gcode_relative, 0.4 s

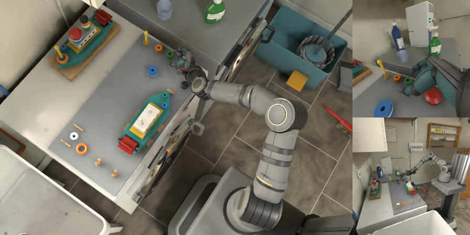R 561 -315 81, 80 12 -59, 14 -99 0, 27, tips 12 12 104, 12 66 105, 6 37 62. Base. Camera 244 220 1264, 14 -28 -95, -82 -57 5

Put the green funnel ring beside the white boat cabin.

G91 G1 X3.0 Y-15.2 Z-17.2 A0.1 B-0.5 C0.5 S27.0
